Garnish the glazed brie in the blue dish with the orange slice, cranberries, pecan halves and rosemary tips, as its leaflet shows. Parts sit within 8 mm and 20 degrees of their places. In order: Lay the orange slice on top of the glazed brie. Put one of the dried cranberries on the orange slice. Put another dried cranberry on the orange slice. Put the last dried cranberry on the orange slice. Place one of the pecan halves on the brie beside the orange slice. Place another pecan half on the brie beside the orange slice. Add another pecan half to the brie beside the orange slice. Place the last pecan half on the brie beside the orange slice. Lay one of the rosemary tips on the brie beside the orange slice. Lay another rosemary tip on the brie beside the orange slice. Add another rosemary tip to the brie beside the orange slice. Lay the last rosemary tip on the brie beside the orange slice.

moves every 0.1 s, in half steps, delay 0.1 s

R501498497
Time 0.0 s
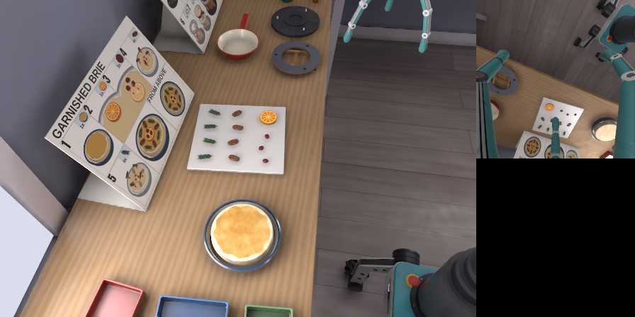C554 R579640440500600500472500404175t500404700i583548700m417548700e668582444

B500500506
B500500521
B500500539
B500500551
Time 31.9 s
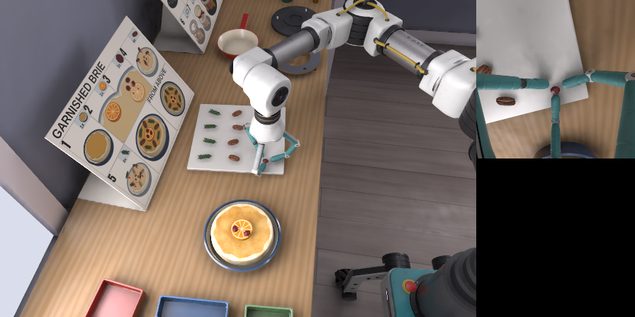C554 R507711394500600500560500420022t500483667i515509668m485509668e570645457

Rt500504501i496498500m504497500
R503500496t500504501i496498500m504498500
Rt500504501i496498500m504498500
Rt500499500i499499499m501499499
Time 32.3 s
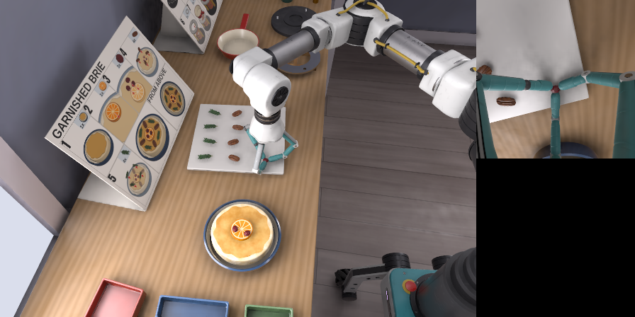C554 R507711394500600500560500420011t500488667i511506668m489506668e570645457

R503502496t500502498i496498497m504498497
R503500496t500503498i495497497m505497497
R501486497i496498498
R503470496m504498498
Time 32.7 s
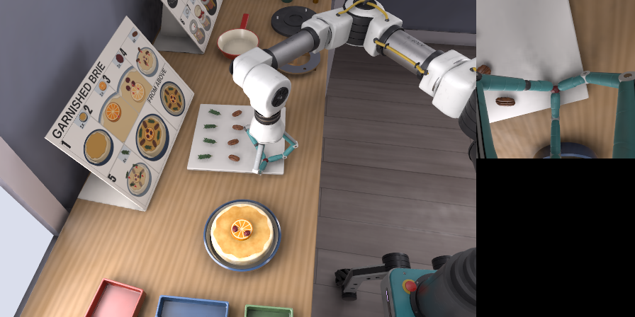C554 R507711393500600500560500420010t500489666i510505667m490505667e570645457

R499446489
R497428477
R487422448500504500500
R481428418502508499500
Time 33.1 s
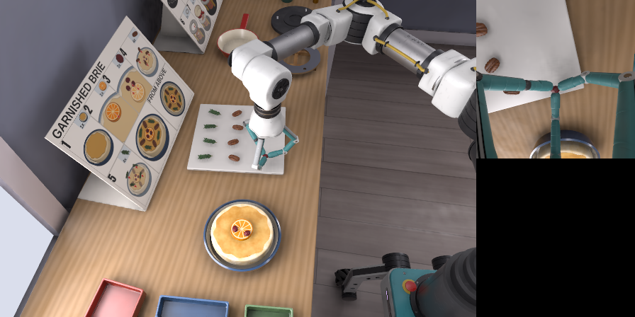C554 R507703392500600500560500420010t500489666i510505667m490505667e569643456

R471446385502510499500e414474432
R466466362502512499500e402478413
R462484351500512500500e400484400
R462494346500514500500
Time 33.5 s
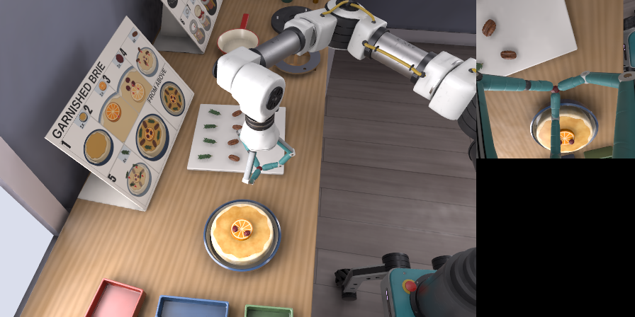C554 R502695373500600501555500417010t500489666i510505667m490505667e555638445

R463498353500512500500
R467498364498512501500
R475498394498510501500
R483498426
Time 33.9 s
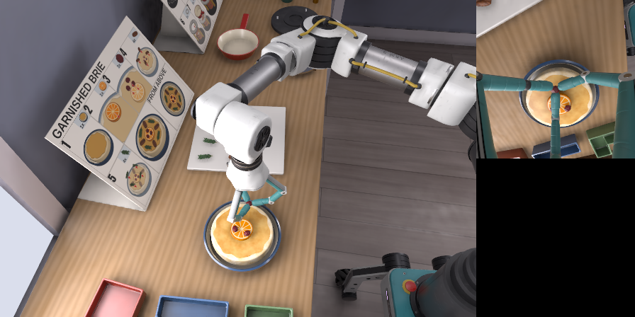C554 R495695350501600501549500413010t500489666i510505667m490505667e540637427

R493498459
R497498481
hold
hold
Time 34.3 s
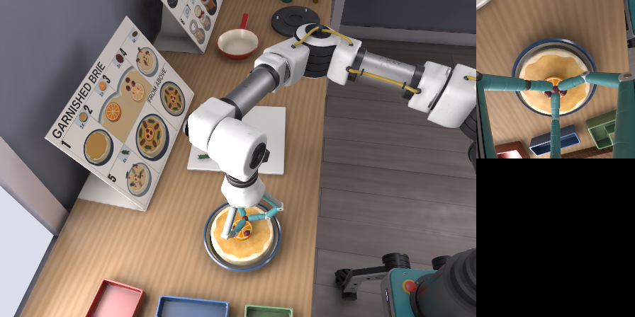C554 R494695343501600500548500412010t500489666i510505667m490505667e535636419

hold
R501510497501500502500
R503520496
R503530496
R502528499
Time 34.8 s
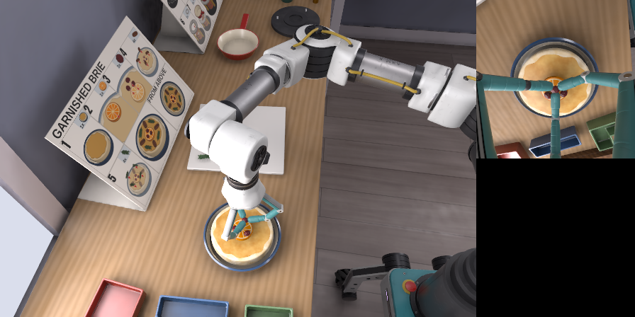C554 R494697342500600500548500412010t500489666i510505667m490505667e535637419

R502520499
R502512499t500502499i497499499m503498499
Rt500501500i499500500m501499500
Rt500499500i501500500m499500500
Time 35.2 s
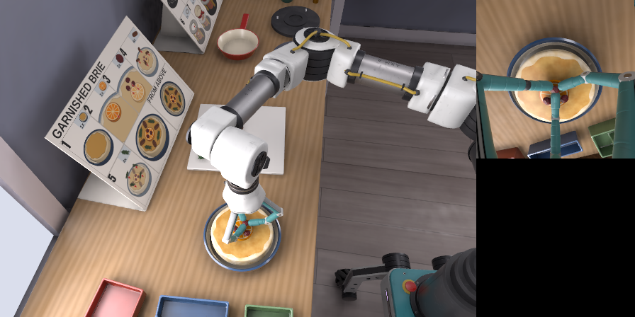C554 R494701342500600500548500412010t500489666i510506667m490505667e535639420

Rt500499500i501500500m499501500
Rt500498499i502501499m498501499
Rt500497500m498501500
Ri502501500m498501500
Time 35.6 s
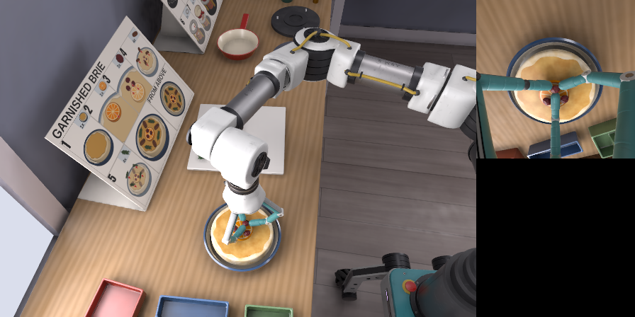C554 R494701342500600500548500412014t500487666i512506667m488506667e535639420

Ri502501500m498501500
Ri502501501
R501488497
R502478499
R501468506500502500500
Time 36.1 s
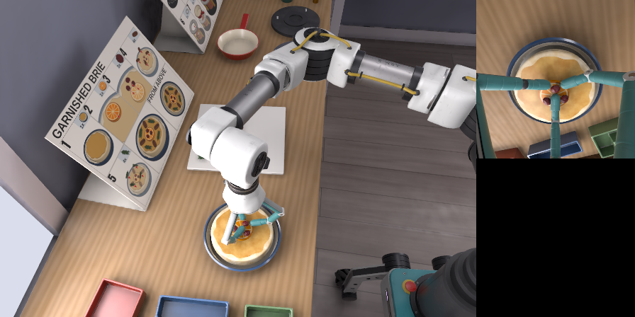C554 R494700342500600500548500412019t500485667i514508668m486508667e535639420

R501466520500504500500t500496501i502502500m498502500
R499472550500508500500t500493501i505503500m495504500
R495482583500510500500m495503500
R493490618500514500500
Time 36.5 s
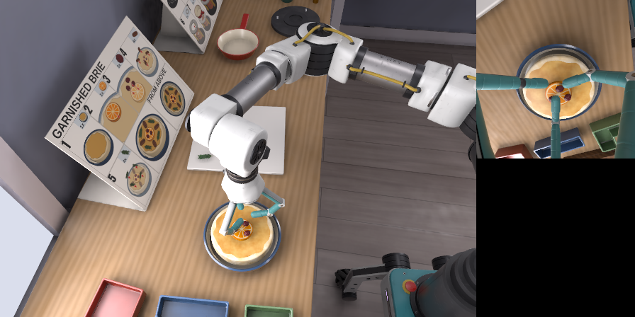C554 R493696347500600500545500411028t500479668i518510668m483510667e537637422

R493496640500516500500i501501500
R492498652500518500500
R492498657500520500500e572502585
R490496657500520500500e573500577
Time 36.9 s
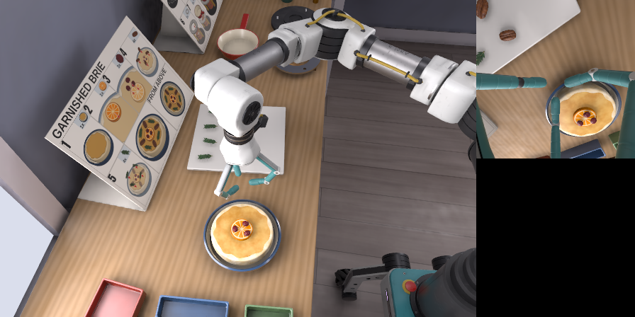C554 R492695370500600500537500407032t500478668i519511668m481511667e546638436

R491496659502520499500e574500570
R491496659502520499500e569502561
R491498659503520501500
R490506657503520501500
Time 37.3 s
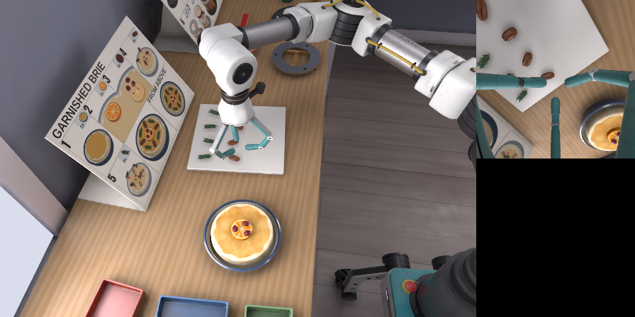C554 R490695397500600499526499403032t500478668i519511668m481511667e559638449

R490514657503520501500
R491526650500518500500
R492534639500518500500
R494536608501514502500
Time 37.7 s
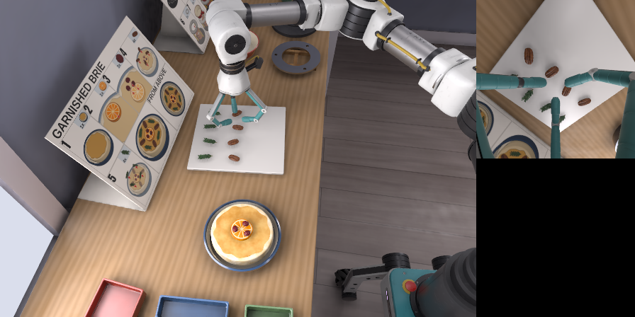C554 R488698423500600499515499401032t500478668i519511668m481511667e569639456

R498530575503510501500
R499518538
hold
hold
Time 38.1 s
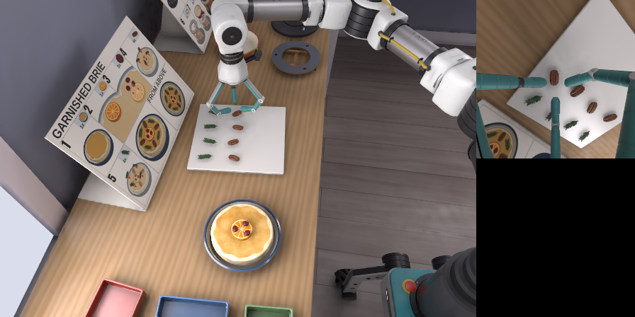C554 R487703436500600500509500400032t500478668i519511668m481511667e573641459

R502498499
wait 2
R501510497
R501522497
R501534497500502500500
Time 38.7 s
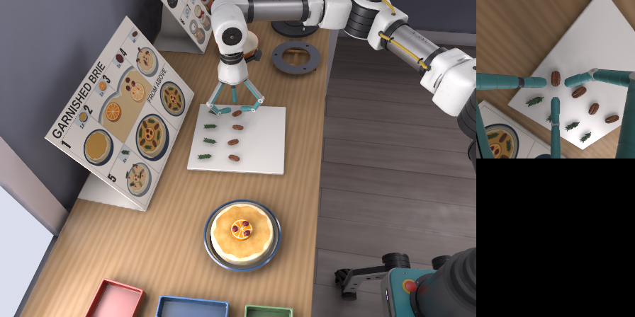C554 R487704436500600500509500400032t500478668i519511668m481511667e573641459

R501536497
R503530496
R503520496
R504512498
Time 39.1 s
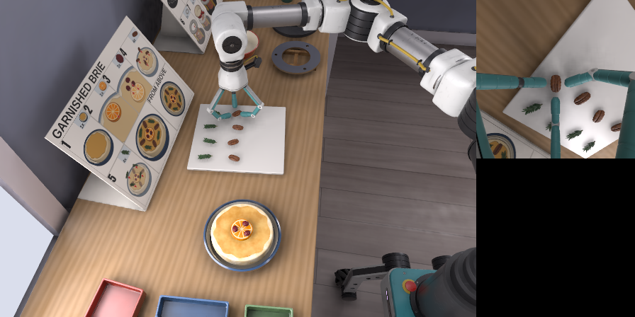C554 R487710436500600500508500400032t500478668i519511668m481511667e573644459

Rt500503500i497498500m502499500
Rt500505500i496497500m504498500
Ri496497500m504498500
R501500497t500504501i495497500m504498500
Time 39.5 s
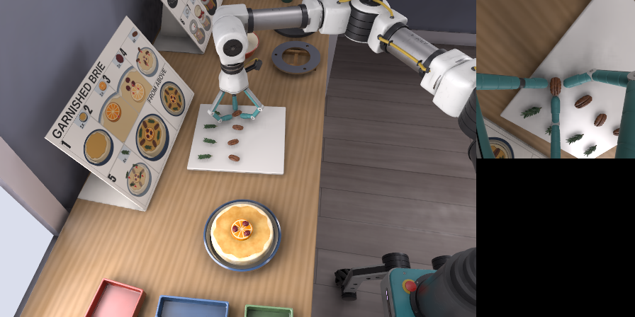C554 R487711436500600500508500400026t500481667i517510668m482510667e574644459

Rt500504501i495498500m504498500
Rt500504501i499500500m504498500
Rt500501499i498499498m502499498
Rt500502497i495496496m505497496
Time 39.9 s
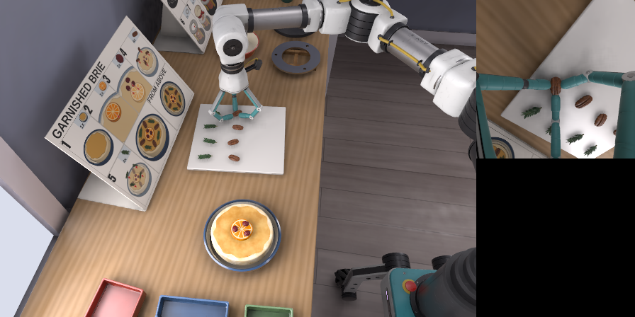C554 R487711436500600500508500400019t500485668i513508668m486509668e574644459

R501498497t500502498m504497497
R501486497i495497498
R502468495
R503446487501498502500t500502499i498499499m502499499e496478497
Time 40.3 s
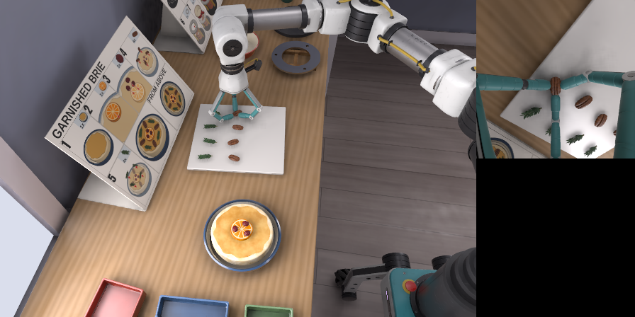C554 R487711436500600500508500400018t500484666i513507667m486508666e574644459

R503428476501494502500
R506422445500484500500m502499500
R508426413500474500500i497498499
R509446377500464500500
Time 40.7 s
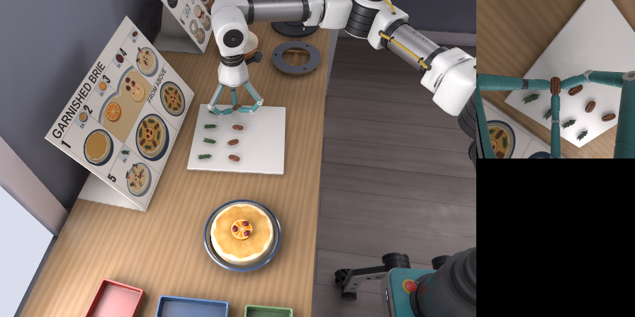C554 R487701433499600500512500401018t500484666i513507667m486508667e573640458

R511466353500458500500
R512484339499454498500
R512492334501452497500e435496452
R512496334499452498500e433496447
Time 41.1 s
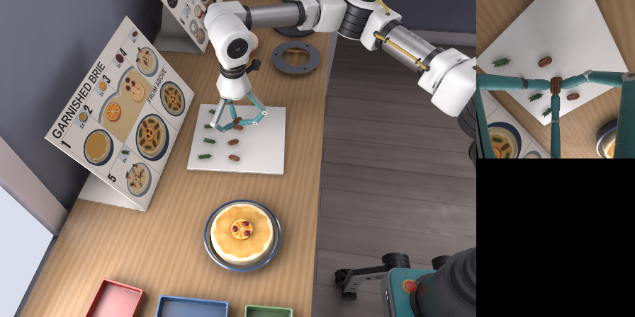C554 R488695411499600500534500406018t500484666i513507667m486508667e565638453

R512496333500452500500
R514498334500452500500
R514498334500450500500
R514498334500450500500
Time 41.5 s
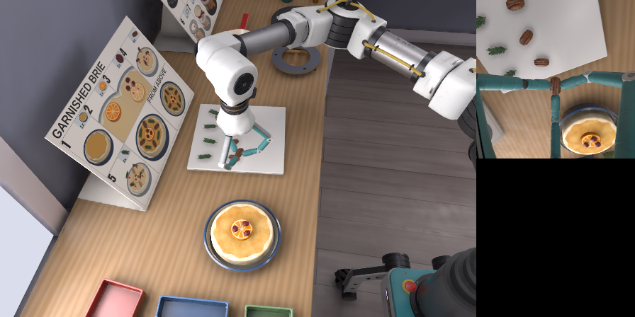C554 R490695383500600501558501419018t500484666i513507667m486508667e553637443

R512498334497452499500
R512498334497452499500
R512498334498452501500
R512498343500454500500e441494393
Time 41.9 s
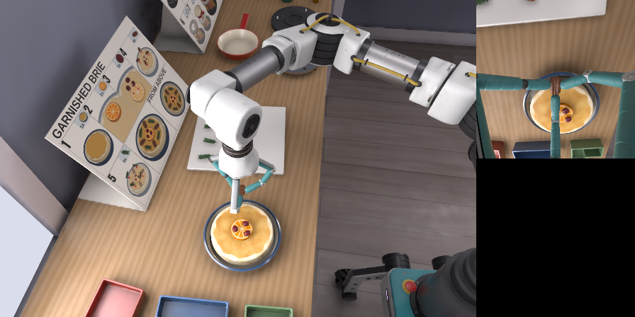C554 R492695356500600500579500438018t500484666i513507667m486508667e540637428

R512498355500458500500e450492397
R510498387500468500500
R508498419498476501500
R504498455t500502500i498498499m503499498
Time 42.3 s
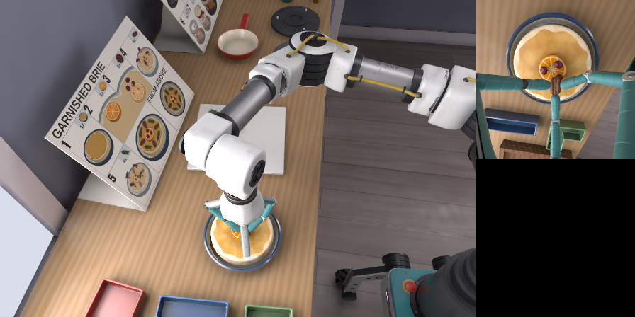C554 R493695332501600501591500459018t500484666i513507667m486508667e531636410

hold
hold
hold
hold
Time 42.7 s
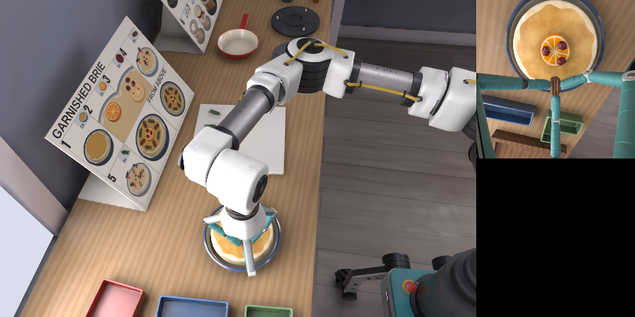C554 R493695326500600500593500464018t500484667i513507667m486508667e530635406

R502512499
R502528499
R502540499
R502538499500498500500
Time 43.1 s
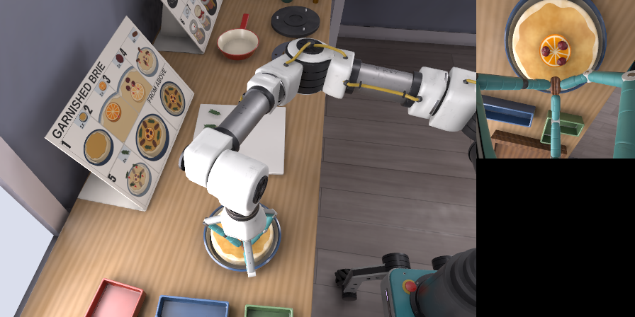C554 R493696326500600500593500464018t500484667i513507667m486508667e530636407

R504528498
R502516499m501499500
R502508499t500501500i499499500
Rt500499500i501500500m499500500
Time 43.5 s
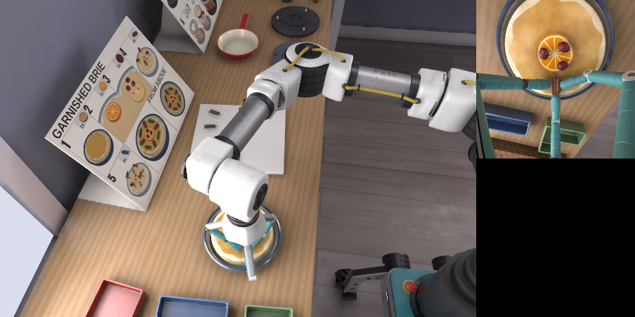C554 R493702327500600500594500465018t500484667i513507667m486508667e530639407

Rt500498500i501501500m499501500
Rt500497500i502501500m498501500
Rt500497500m498501499
Rt500497501i503501500
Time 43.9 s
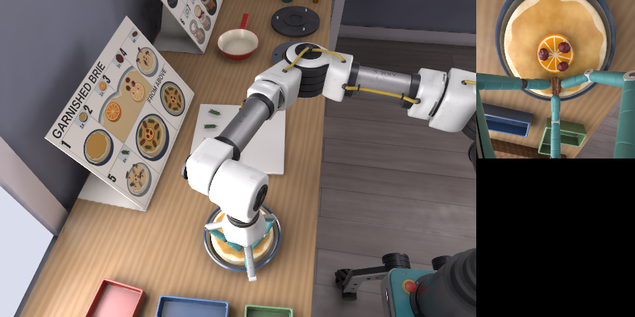C554 R493702327500600500594500465022t500483667i515508668m485509667e530640407

Rt500497501m499501500
R504496498
R502486499t500497501
R502474499
R501460506t500500499i500501500
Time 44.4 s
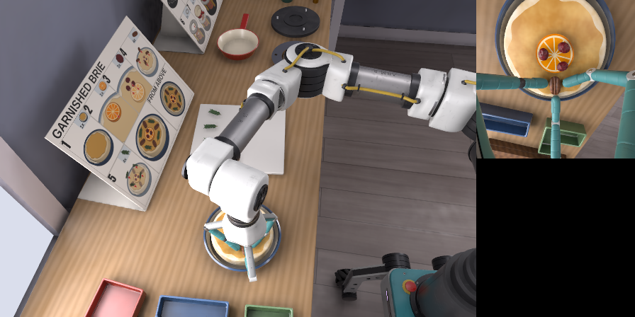C554 R493702327500600500594500465027t500479668i518509668m483510667e530639407

R498456519t500499500i502502500m498501501
R495464552501502502500t500499500
R491478588500504500500m498501500
R486490624500506500500
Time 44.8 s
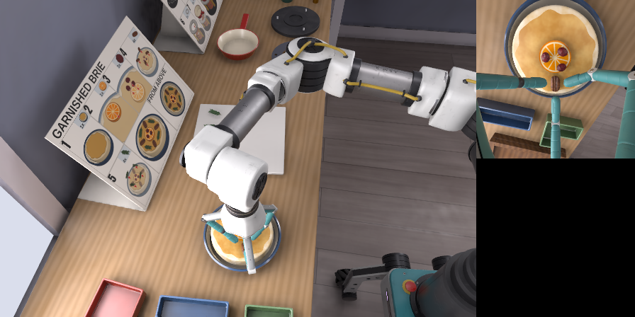C554 R493696330500600500594500465031t500478667i519511668m482511668e531636409

R485494647500506500500
R483496661500508500500
R483498666
R482506668502506499500
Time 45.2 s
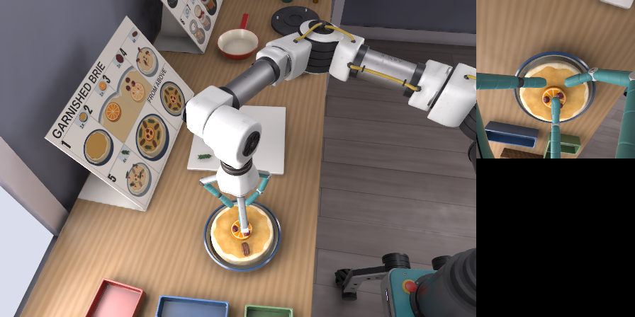C554 R490695352499600499592500462032t500478667i520511668m481511667e539637426

R483516666502506499500
R483528657502508499500
R484536645e562514565
R488536614503506501500
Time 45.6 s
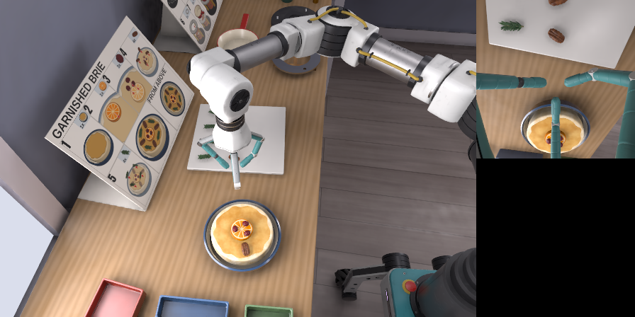C554 R487697380500600499591500458032t500478667i520511668m481511667e551639441

R493528580
R497516542
hold
hold
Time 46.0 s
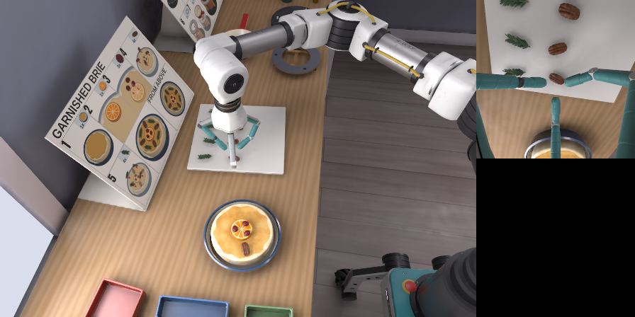C554 R485703396500600500590500456032t500478667i520511668m481511667e557641448

hold
hold
R501510497
R501522497
R503534496500498500500
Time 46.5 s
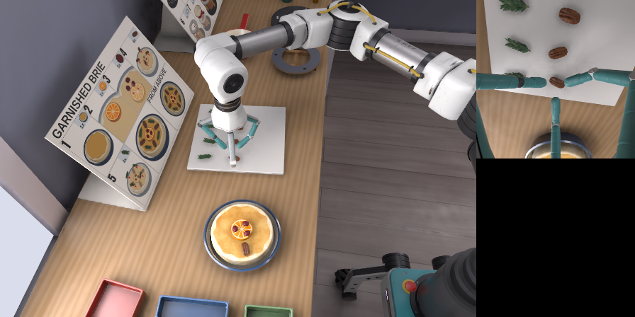C554 R485704397500600500590500456032t500478667i520511668m481511667e558641448

R504536498
R504532498
R502522499
R501512497
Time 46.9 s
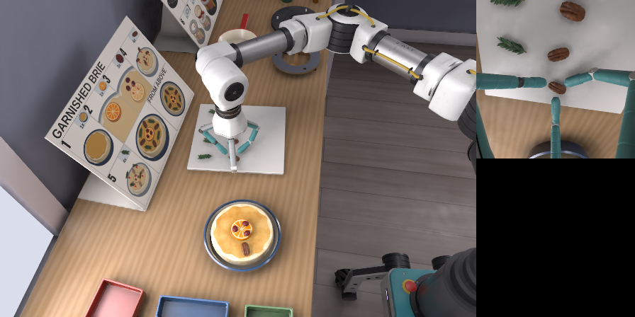C554 R485710397500600500590500457032t500478667i520511668m481511667e558644448

Rt500503500i497499499m502499500
Rt500505500i495498499m504497500
hold
Rt500504500i496497500m504498500
